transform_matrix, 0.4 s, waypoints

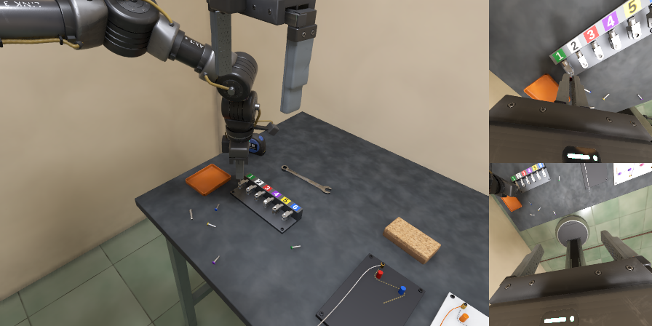R 452 -70 1278, 0 0 -100, 0 -100 0, 110. L 630 192 875, 0 0 -100, -64 -77 0, 7. Camera 238 -327 1420, 49 62 -62, 79 -61 1
right matrix: 1.000 0.001 0.000 0.452 0.001 -1.000 0.001 -0.070 0.000 -0.001 -1.000 1.278; gripper: 0.110
left matrix: 0.770 -0.637 0.005 0.630 -0.638 -0.770 0.002 0.192 0.003 -0.004 -1.000 0.875; gripper: 0.007

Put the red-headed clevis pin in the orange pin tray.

right matrix: 1.000 0.001 0.000 0.451 0.001 -1.000 0.000 -0.070 0.000 0.000 -1.000 1.278
left matrix: 0.788 -0.579 0.210 0.621 -0.566 -0.815 -0.125 0.242 0.243 -0.021 -0.970 0.882; gripper: 0.000
